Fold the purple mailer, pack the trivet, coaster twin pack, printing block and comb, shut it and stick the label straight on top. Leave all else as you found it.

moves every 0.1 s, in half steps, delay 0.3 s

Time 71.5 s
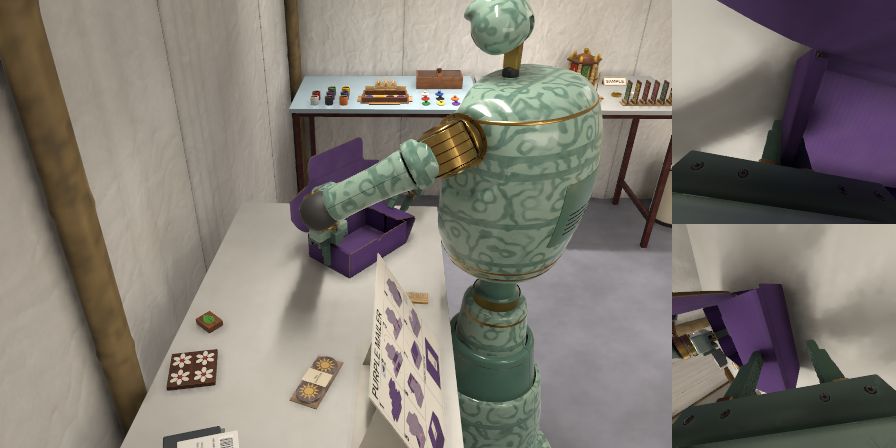C532 R536736644451572450551570551062e632676671 L485748594499600500570500571008e484666527

R477516474537500465500
R485528484537500463500
R490536491537500463497
R500546500537500463500
R510552511535500465482
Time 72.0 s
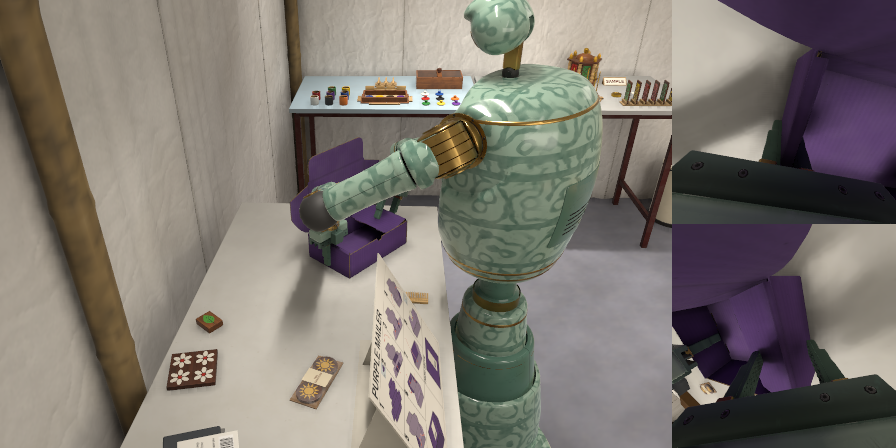C532 R528740635478595477566532567062e610672669 L485748594499600500570500572008e484666527

R518540519524500475500
R520524519516500485469
R517510516
hold
hold
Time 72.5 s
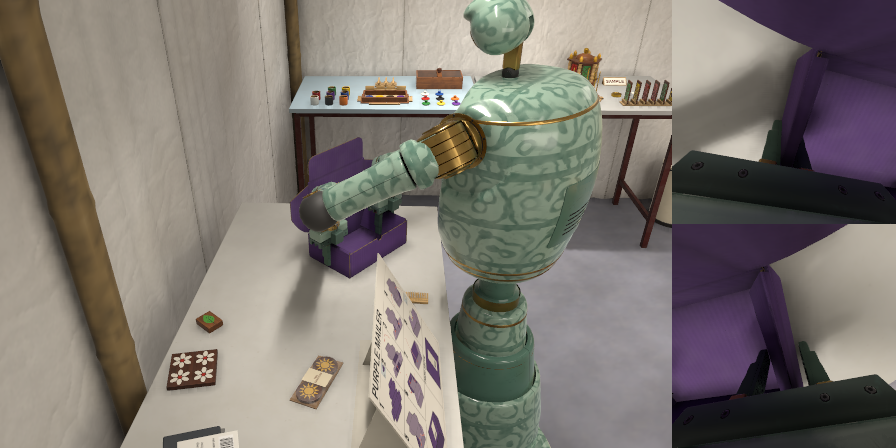C532 R531749638499600499570501571016e596671662 L486748595499600500570500572008e484666527

R502502500500500500494
R502502500500500500494
R502502500498500500495
hold
hold
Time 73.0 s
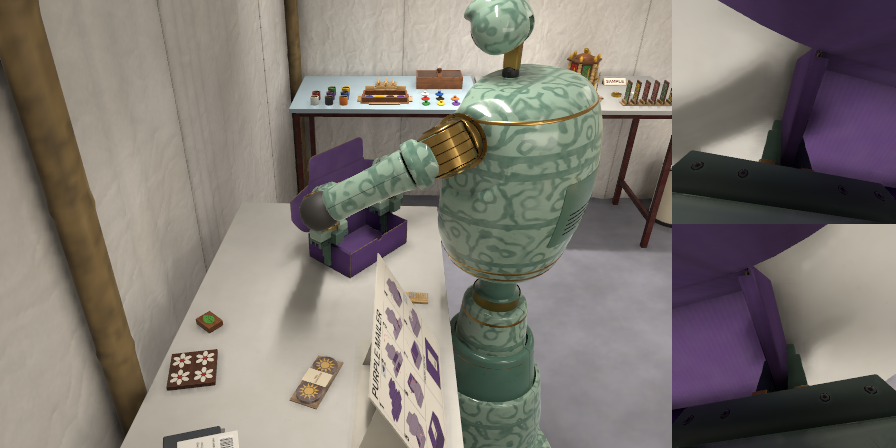C532 R532749639500600500570500571009e596671662 L486748595499600500570500572008e484666527

hold
hold
hold
R494500517498498501500 L497502514500498500500
R488500536498494501500 L494502527500496500500
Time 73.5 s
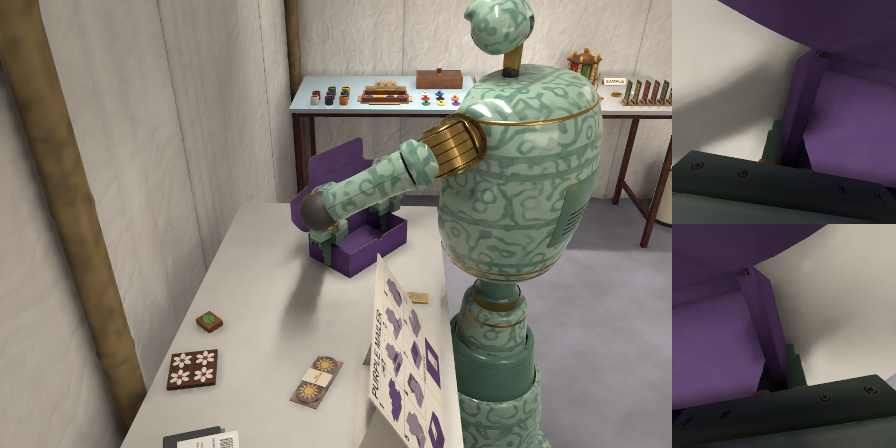C532 R532749639500600501570499571008e595671662 L486748595499600500570500572008e484666527

R483500547498494501500 L491500537500494500500
R483500545498494501500 L489500537500494500500
R483500545498494501500 L489500537
R483500545498494501500 L489500537500494500500
R483500545500494502500 L489500537500494500500
